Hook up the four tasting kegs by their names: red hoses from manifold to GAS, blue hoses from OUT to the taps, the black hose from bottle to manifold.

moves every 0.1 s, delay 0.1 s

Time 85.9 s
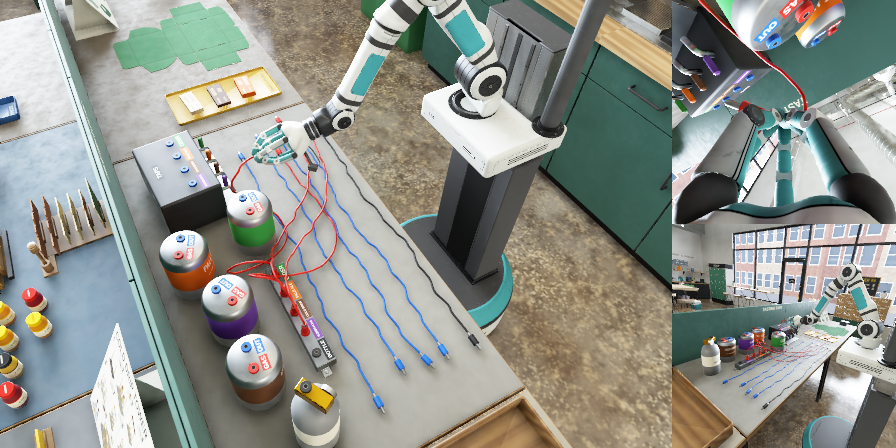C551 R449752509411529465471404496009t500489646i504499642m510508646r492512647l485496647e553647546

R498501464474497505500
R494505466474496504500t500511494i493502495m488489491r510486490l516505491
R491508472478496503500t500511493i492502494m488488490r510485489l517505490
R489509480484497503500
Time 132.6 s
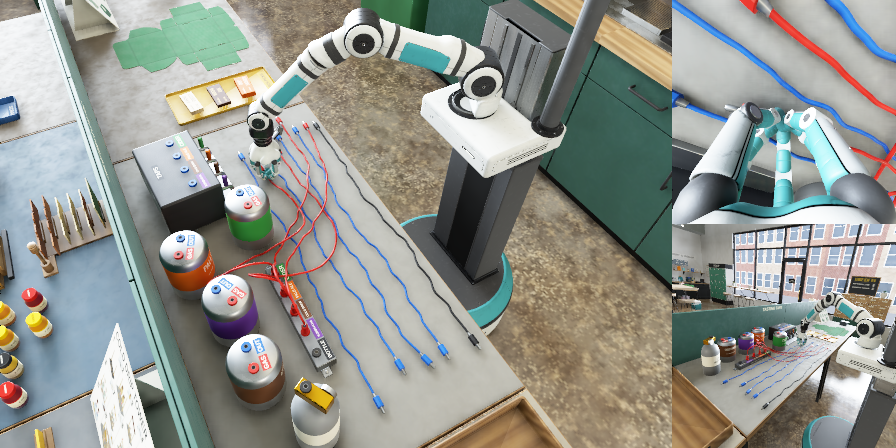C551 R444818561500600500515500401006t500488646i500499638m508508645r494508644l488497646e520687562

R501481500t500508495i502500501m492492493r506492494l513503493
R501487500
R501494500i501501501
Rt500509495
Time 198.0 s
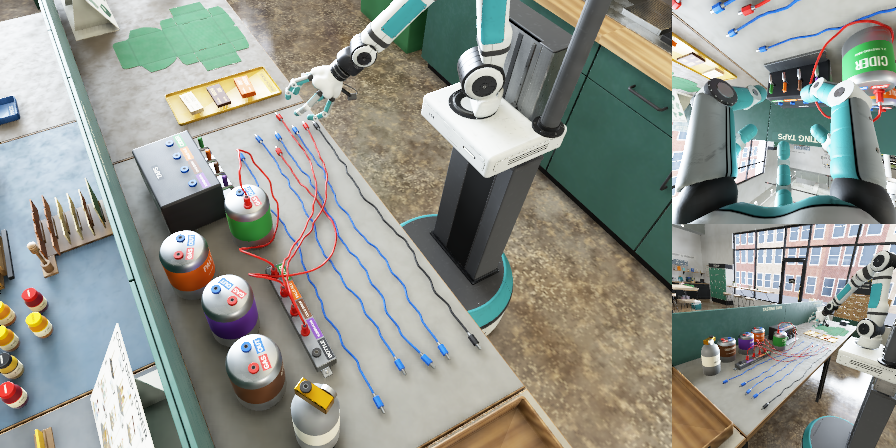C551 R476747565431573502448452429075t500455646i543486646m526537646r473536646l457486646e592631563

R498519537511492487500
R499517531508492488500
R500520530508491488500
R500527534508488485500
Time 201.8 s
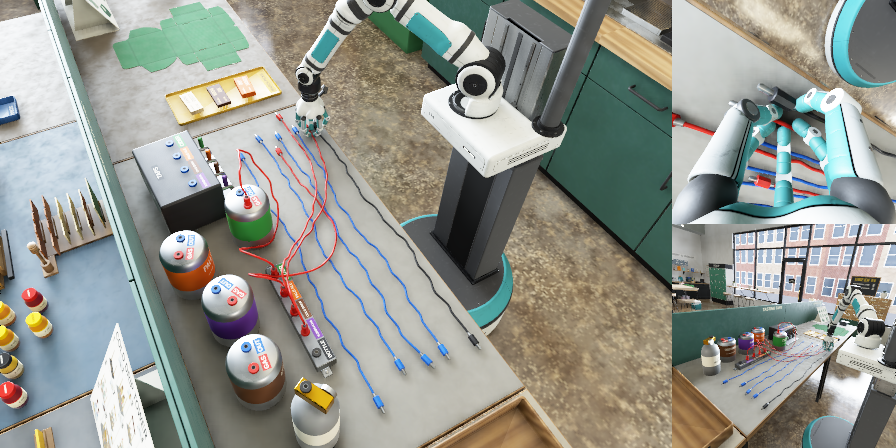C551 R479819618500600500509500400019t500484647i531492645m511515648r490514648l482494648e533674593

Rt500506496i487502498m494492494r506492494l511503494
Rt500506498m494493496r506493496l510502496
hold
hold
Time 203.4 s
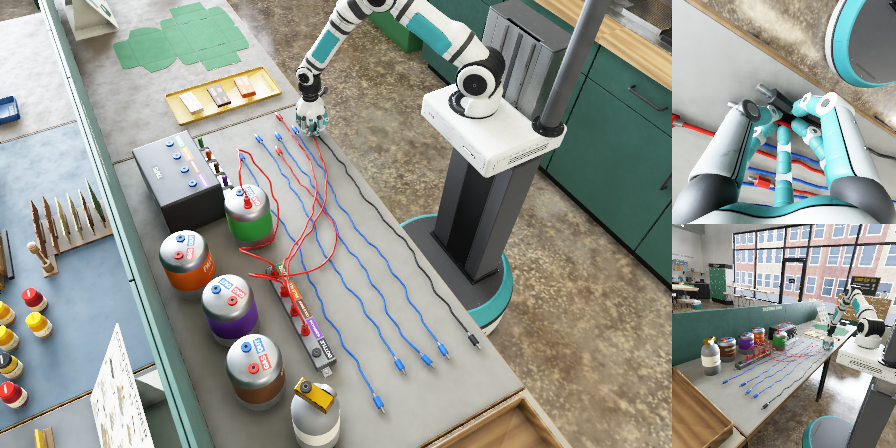C551 R479819618500600500509500400016t500484647i525494645m511513646r492512646l484496647e533674594

R501481493
R502472487500502501500
R504465478501505504500t500507497i493501498m493493496r505493496l509502495
R505461470502508507500t500508496i492501497m493492495r506492495l511503494
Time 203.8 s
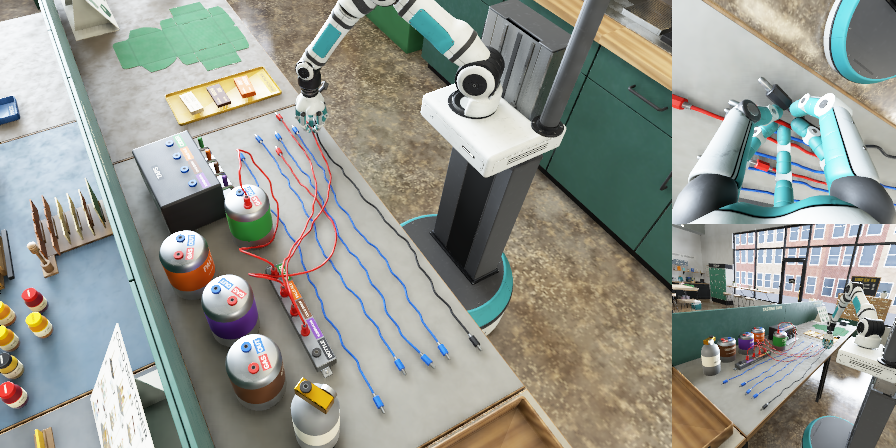C551 R479808612497600501505501400016t500484647i523494645m511513646r492511646l484496647e539664588

R506459461502509509500i491501496m492491494r507491494l512503493
R507459455501509510500t500509495i492502496m491490493r508491493l513503493
R507460451500509511500t500510495m490490493r508490493l513503493
R507463449499508511500t500510494i496501498m489489492r508489492l514504492
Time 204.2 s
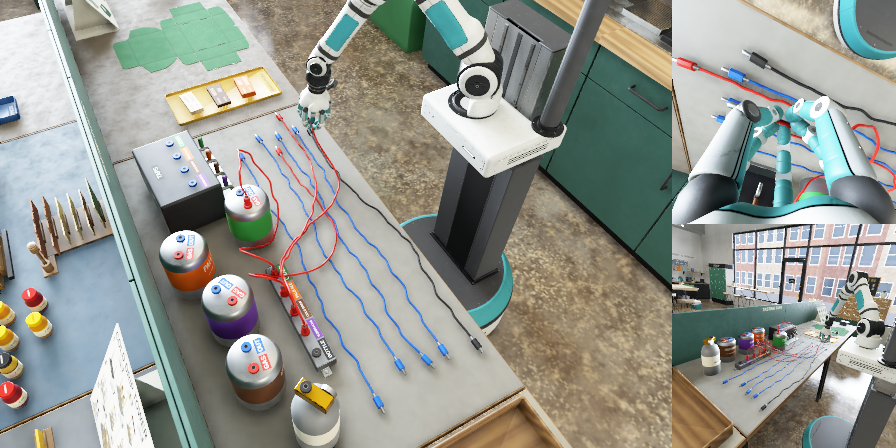C551 R481792596484599504493503400013t500485646i514495641m511511646r493510645l486496646e548651579

R507465448497507512500t500511494i496501498m488488491r508489491l515504491
R507467448495507512500t500512493i496501498m487488490r509488491l515504491
R507468447494506512500i496501498m487487489r509487490l516504490
R506469446493505513500t500513493m486486489l517504490
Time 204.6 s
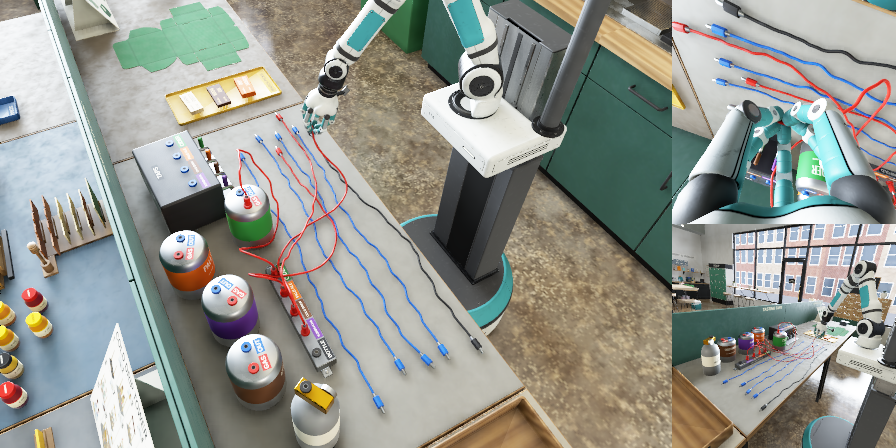C551 R483777573467594503481496402011t500486646i510496639m512510646r494509645l488497645e565639567

R506471446492504513500t500514492i497501498m485485488r510485489l518504489
R506472446490504512500i496502498m484485487r510485488l518505488
R505473445489503512500t500516491i496502498m484484486r511484487l519505487
R504473443487503512500t500517490i496502498m483484485r511483486l520505486
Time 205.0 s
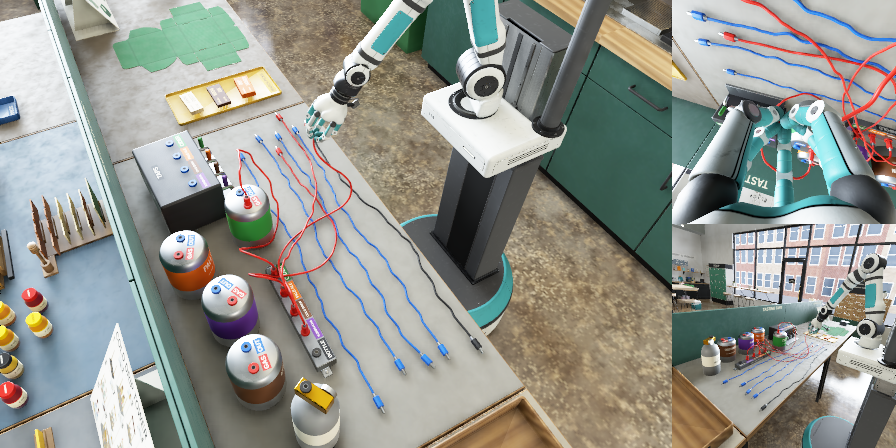C551 R485764549449586494477480405010t500486646i507497638m512509645r495509645l489498644e581633560

R504474441485503510500i495502497m482483485r512482485l521504486
R504475440484502509500t500518489i494502496m481482483r513481484l522504485
R503475440483501508500t500519488i493503495r513480482l522504483
R502476439483500507500i492503495m480481482r514479482l523505483
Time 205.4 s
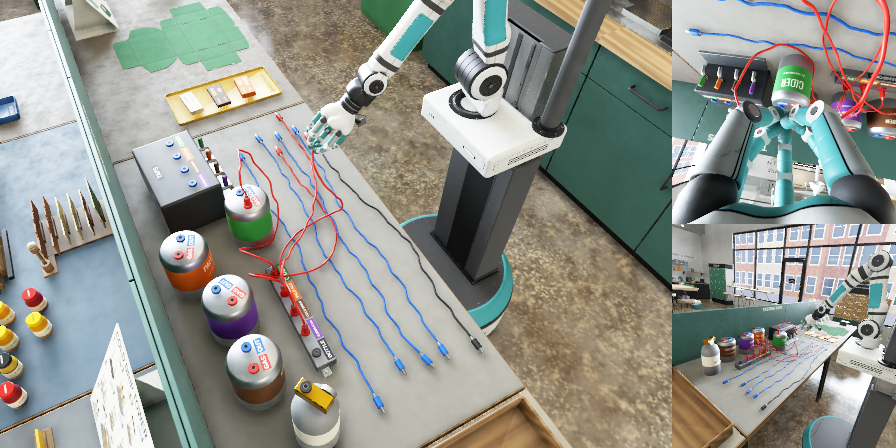C551 R487753523436574479478457413010t500486646i507497638m512508645r495509645l490499644e591631559

R501478439482500506500t500520487i491503494m480480481r514479481l524505482
R500479440481501505500
R498480441481501503500
R496482441481500502500
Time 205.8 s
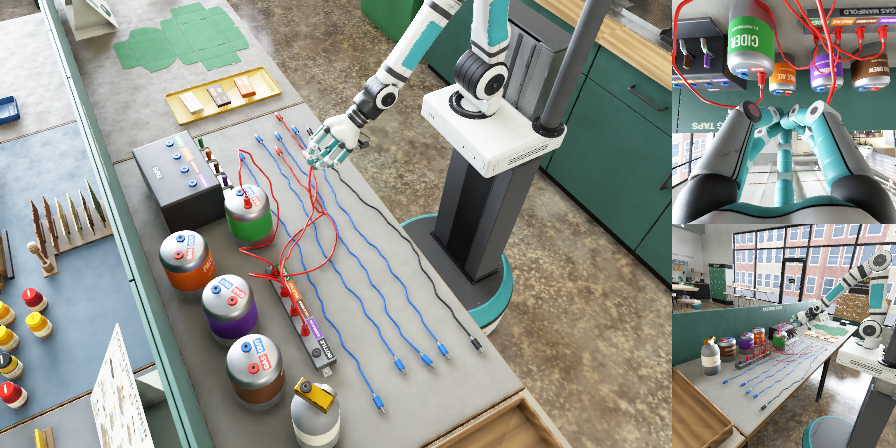C551 R487743496430561462481433428009t500486646i507497638m512508645r495509645l490499644e592631556

R494484441480501501500
R492486440480501501500
R488489440480501500500
R483493441480502499500
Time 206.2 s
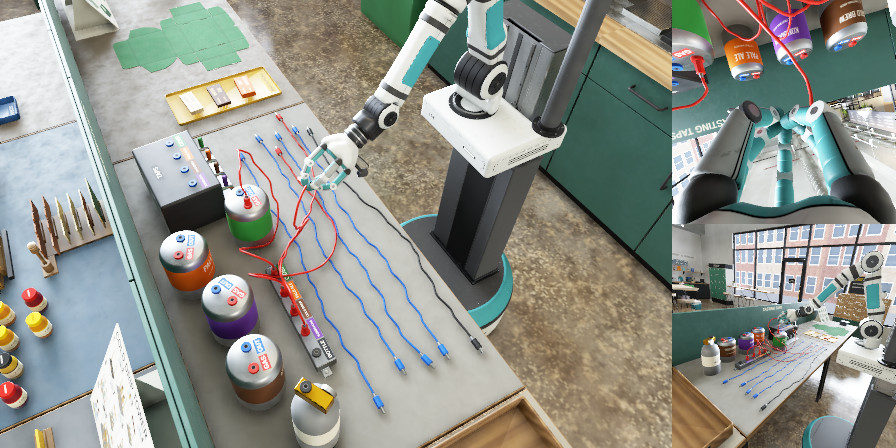C551 R484736469428546448481415451009t500486646i507497638m512508645r495509645l490499644e585633548

R477498443479503498500
R472503446479504498500
R467510450479504497500
R462516455479505497500
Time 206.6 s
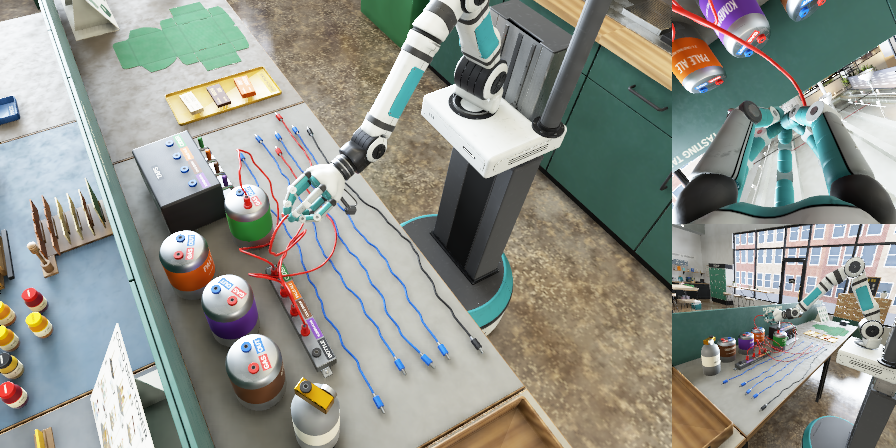C551 R474735443427531440476405480009t500486646i507498638m512508645r495509645l490499644e573641533

R457522461479506498500
R455526465479506498500
R456529470479506498500
R458529475479505499500
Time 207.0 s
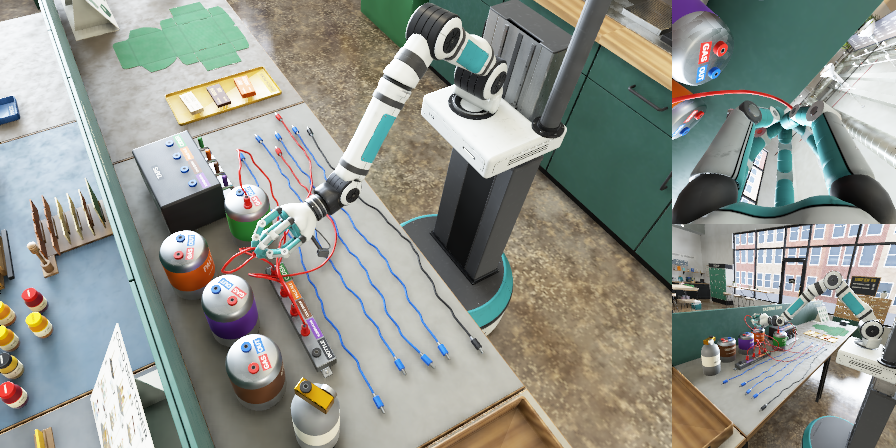C551 R455745425422515439471405513009t500487646i507498638m511508645r495509645l490499644e557659516

R464527480482504500500r514478481
R471523486486503500500
R481515492492502501500
R489509497
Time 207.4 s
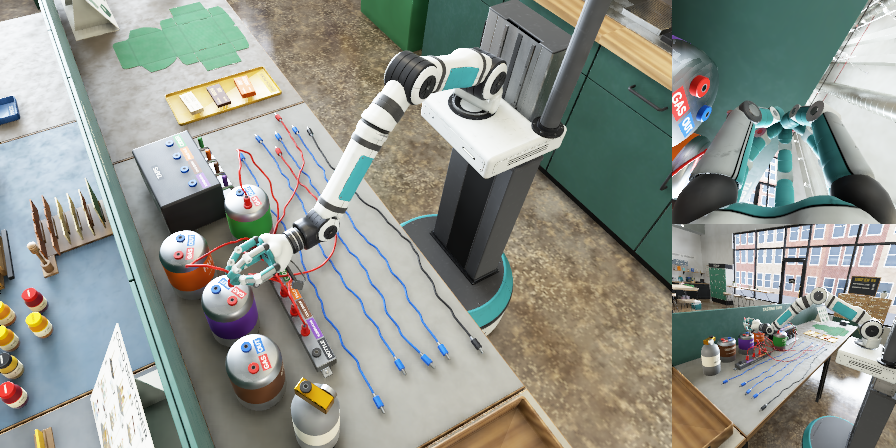C551 R441756416419500441472412538009t500487646i507497638m511508645r495509645l490499644e545685505

R495504500500500500500
hold
hold
hold
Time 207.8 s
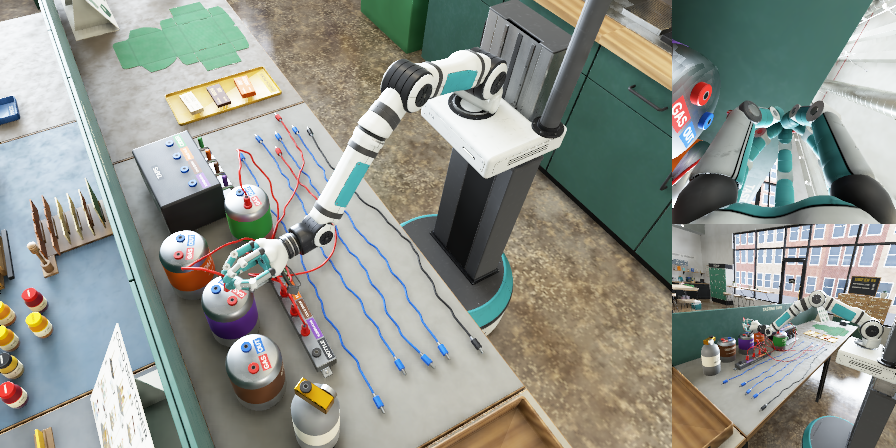C551 R440757415419500441472412538009t500487646i507497638m511508645r495509645l490499644e544687505

hold
hold
R500498503
R499498503
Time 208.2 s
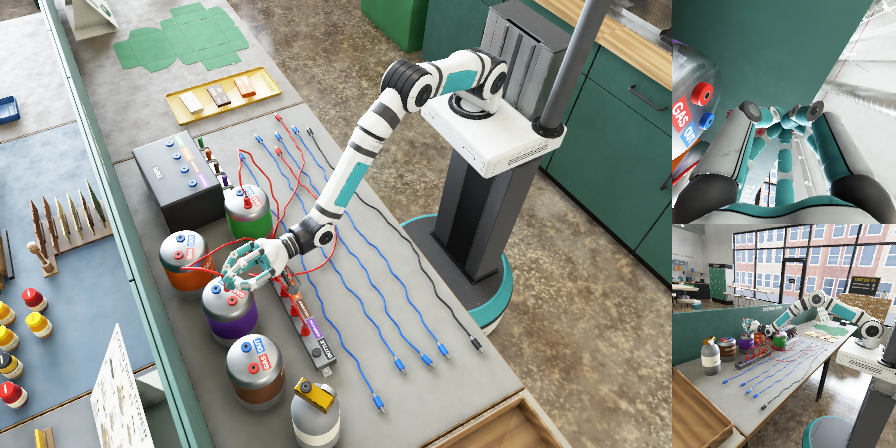C551 R439757415419500441472412538009t500487646i507497638m511508645r495509645l490499644e544687505

R499499503
hold
hold
hold
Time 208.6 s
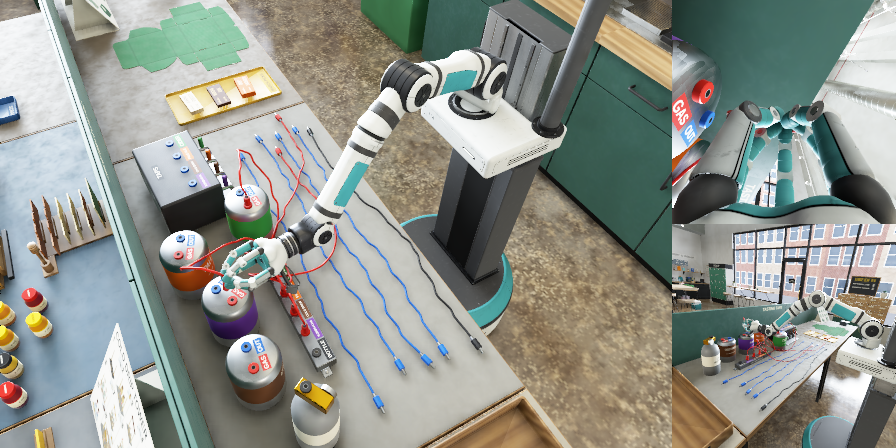C551 R439757416419500441472412538009t500487646i507497638m511508645r495509645l490499644e544687505

R506506495
R511513490
R508512493
R503506499
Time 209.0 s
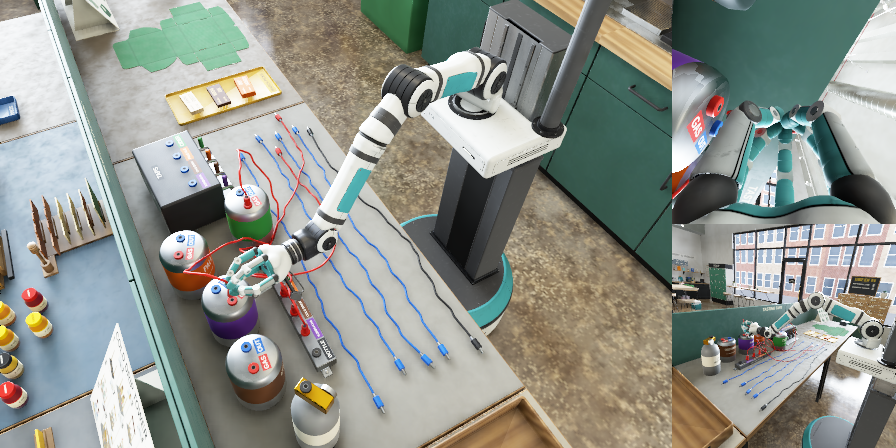C551 R442761413419501441472412538009t500487646i507497638m511508645r495509645l490499644e544689503

R500503502
R500503502
R500504502
R500504502
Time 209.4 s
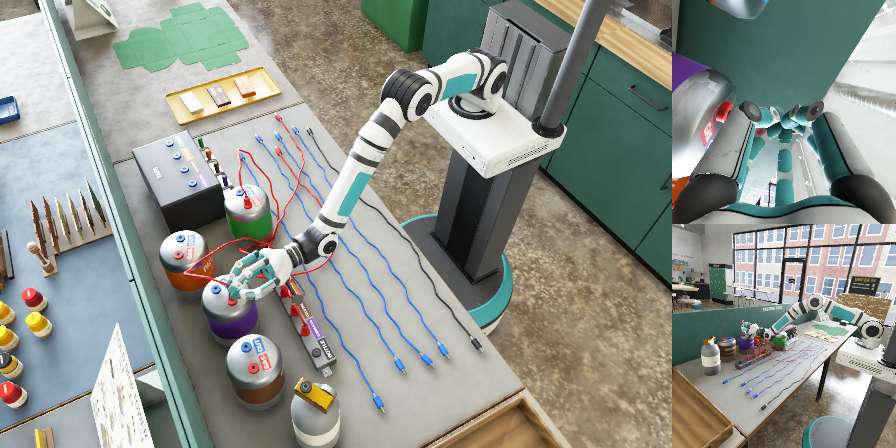C551 R442763413419500441472412538009t500487646i507497638m511508645r495509645l490499644e544692502

R498502504
R496502507
R496502507
R496503507
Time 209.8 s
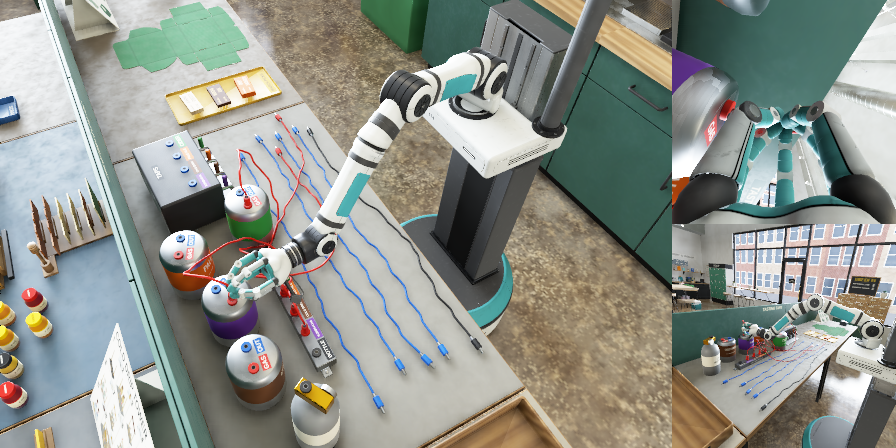C551 R441764414419500441473412538009t500487645i507498638m512508645r496509645l491500644e543693502

R496505507
R496506507m480480480
hold
hold
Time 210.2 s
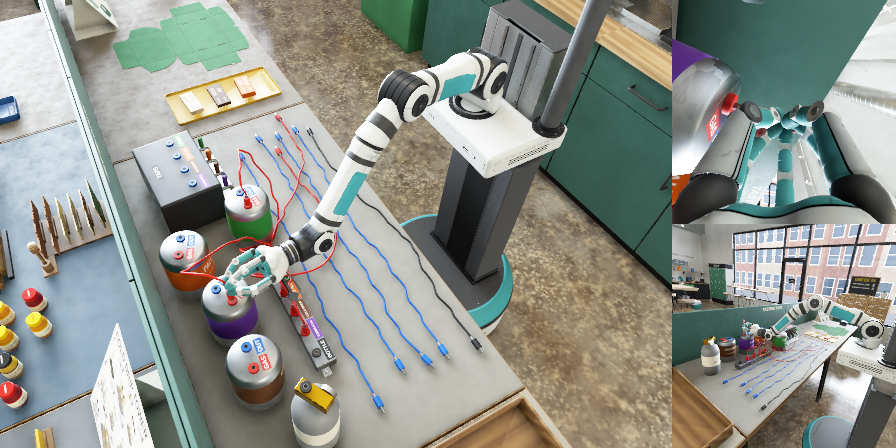C551 R439764415419499441473412539009t500487645i507498638m512508646r496510645l491500644e542693503

hold
R499505502
R499505501
R501505501
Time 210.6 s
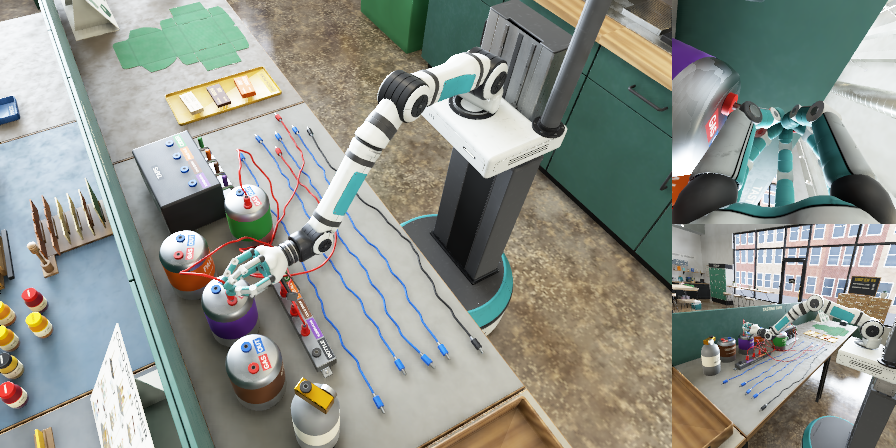C551 R438764415419499441473412539009t500488645i507498638m512508646r496510645l491500644e542694503

R504505502
R504505504
R503505506
R499502505
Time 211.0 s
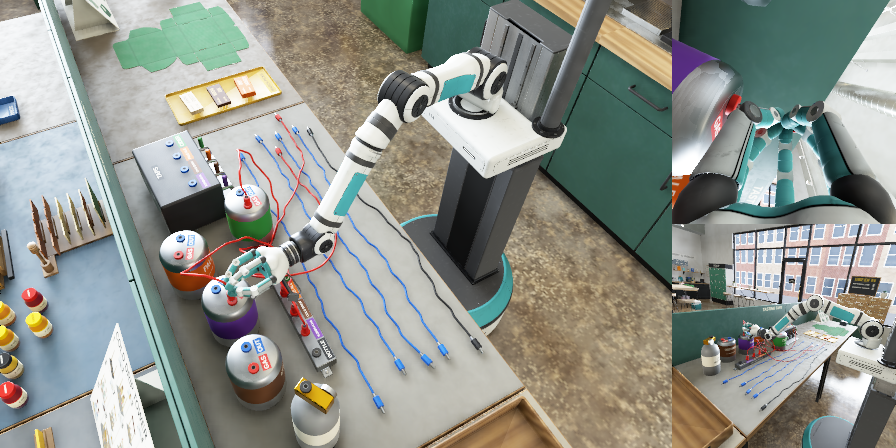C551 R439765415419500441472412538009t500487645i507498638m512508645r496509645l491500644e542694503

R497502504
R498502502
R500502500
hold
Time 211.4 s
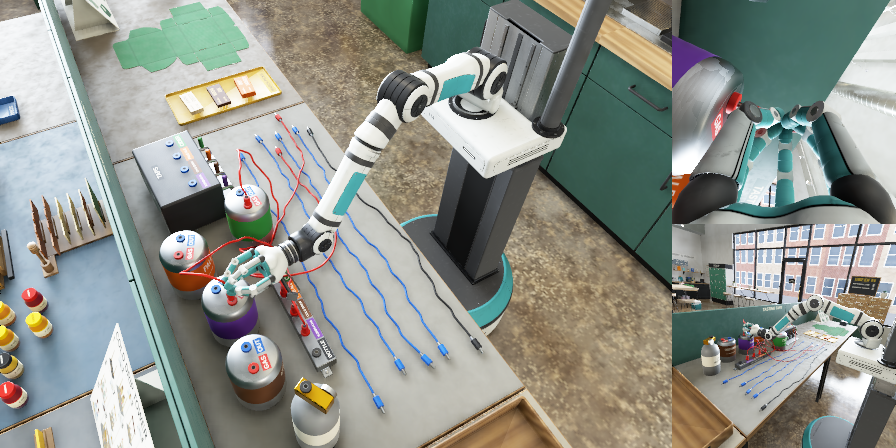C551 R439765416419500441472412538009t500487645i507498638m512508645r496509645l491500644e542694504

hold
R501502502
hold
R501503502501500499500
R501507502506500494500
R501511501511499489500
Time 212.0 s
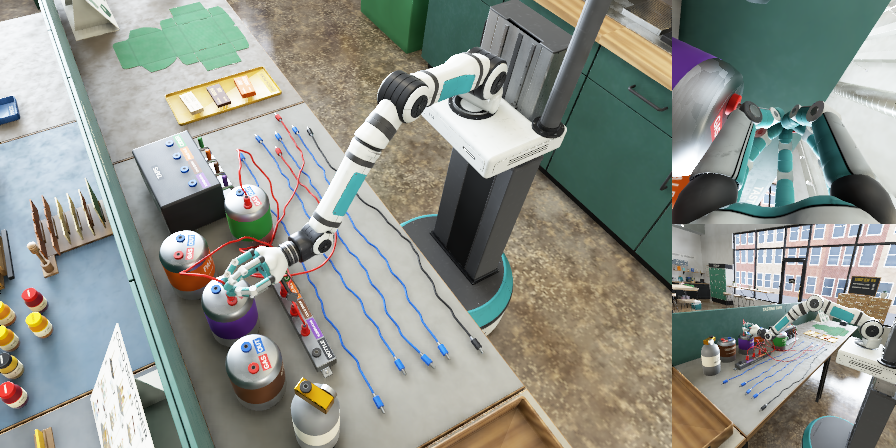C551 R439765415419500441472412538009t500487645i507498638m512508645r496509645l491500644e542694503

R502515501513499486500
R502519502514500485500
R502522501514500485500
R502524501513499485500
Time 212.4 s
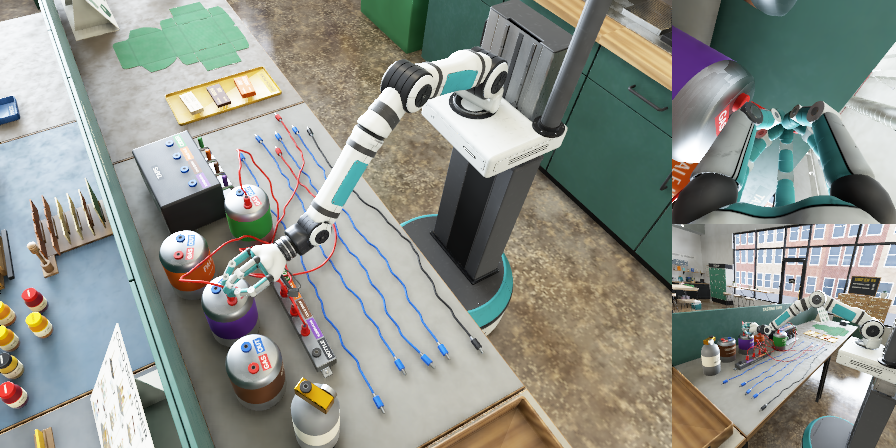C551 R438767415421522442458413524008t500490644i508498638m512509646r497511645l491502643e543687505

R502525502511499487500
R502525503509500490500l523499484
R504526505506500492500r512475480
R505525506t500515490l523498485
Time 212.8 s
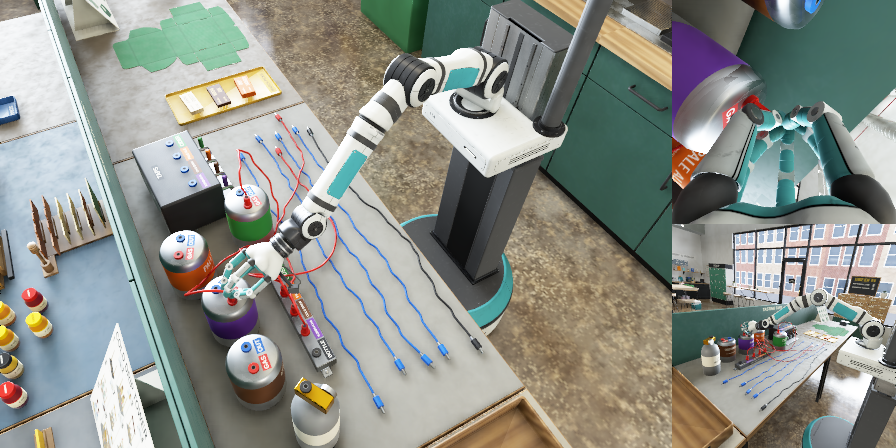C551 R439768414426540446446417513008t500492644i508499638m513508646r498512645l491505642e544685505

R503518505
R501510504
R501509503i489501493
hold
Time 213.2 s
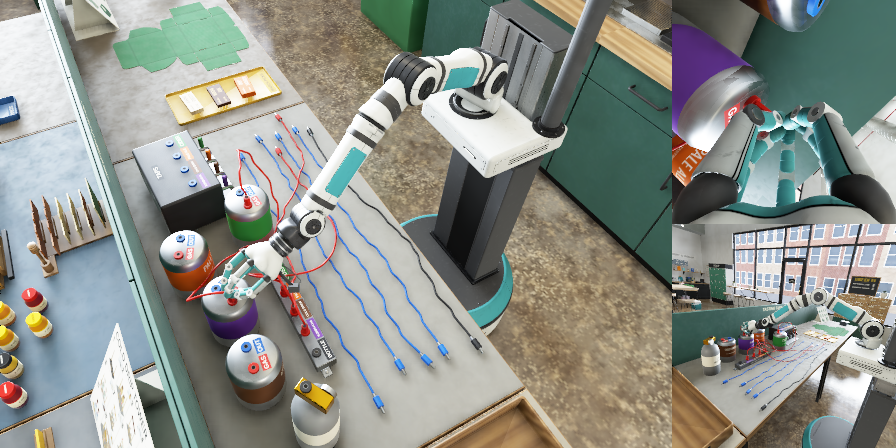C551 R439768414427543447444418511008t500492643i507499638m513508646r498512645l491505642e545683506

Ri490502494m478480479
hold
R501509504t500514490i491502494m478480480r513476481l522499485
R501503504t500503496i501499500m486490489r506486490l511496493
R501497504t500480502i520493507m501511499r490508500l486489503
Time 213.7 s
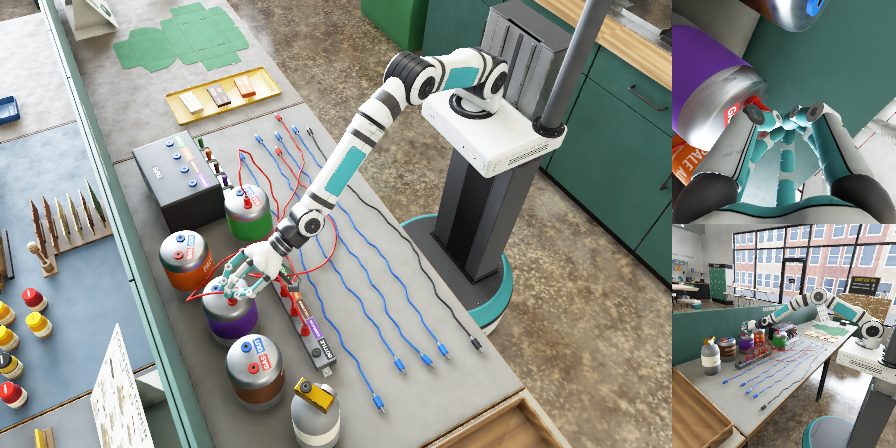C551 R439768414427544447443419511008t500492644i507499638m513507646r498512645l491505642e545683506

R501496503t500471503i534488509m512527501r479524502l468484505
R503496503t500466503i535489509m515532502r476527502l465482505
R505498505t500468502m514526502r478525501l470485503
R508496507t500486500m507511500r490510500l487493500
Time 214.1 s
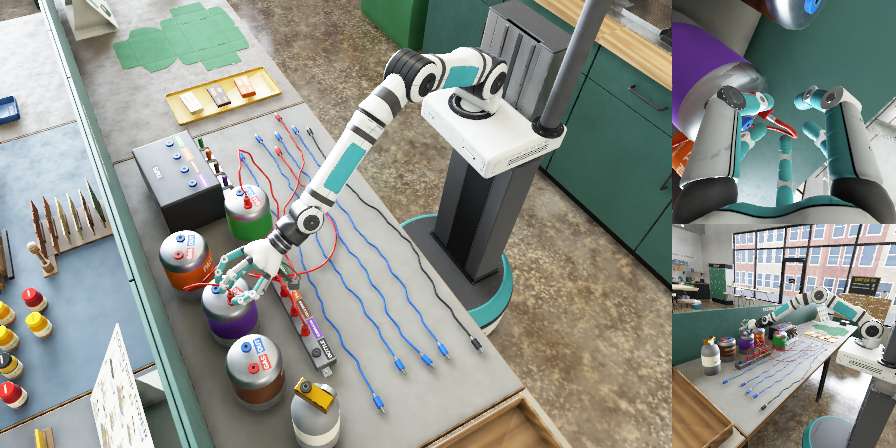C551 R439767415428545448442419510061t500461647i536488646m523530647r479532647l463490647e545681507

R514496511t500497500i504499500m502503500r498502500l497498500
R519495515t500503500m500499500
R525495520t500503500r502498500l502501500
R531495523
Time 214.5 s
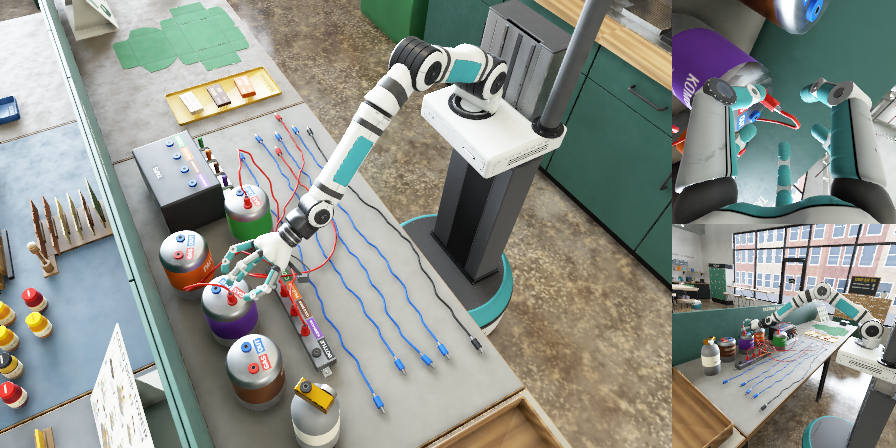C551 R446765420428545447442419510076t500454646i543486647m527537647r473537646l456485647e548675509

R536494527
R538492531501499500500
R534486535506497501500
R528480539511494501500
